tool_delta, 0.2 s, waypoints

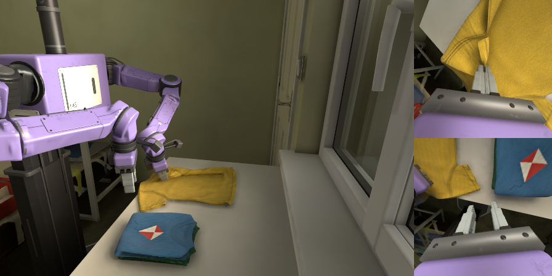R -223 375 662, -3 99 17, 15 17 -97, 36. L -165 471 883, 9 90 43, 36 38 -85, 3. Base. Camera 1258, 0 33 94, 100 -1 0

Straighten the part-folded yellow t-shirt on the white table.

R500500500 L500500500500500500512
